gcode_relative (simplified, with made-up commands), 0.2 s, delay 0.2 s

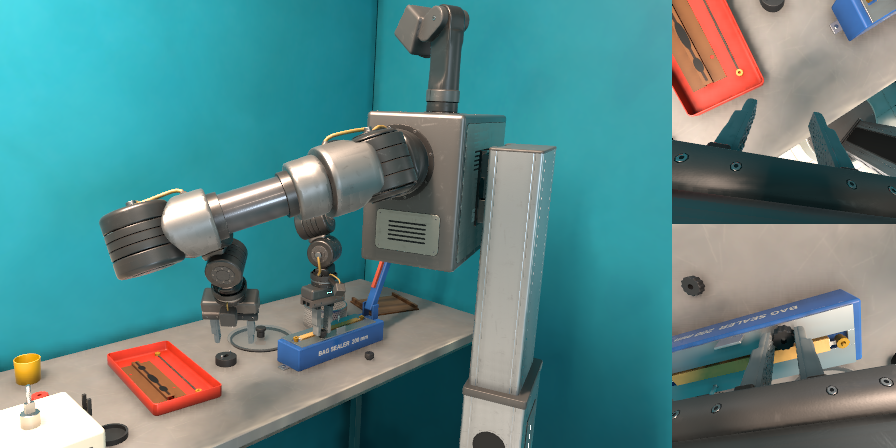R 369 -139 87, 0 0 -100, 37 93 0, 24. L 414 177 169, 20 -39 -90, -89 -46 1, 59. Base. Camera -288 1141 656, 43 -88 -20, -89 -45 4

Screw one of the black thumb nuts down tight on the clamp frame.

T1 G91 G1 X0.0 Y0.0 Z0.0 A-0.2 B-0.3 C-25.8 S0.0
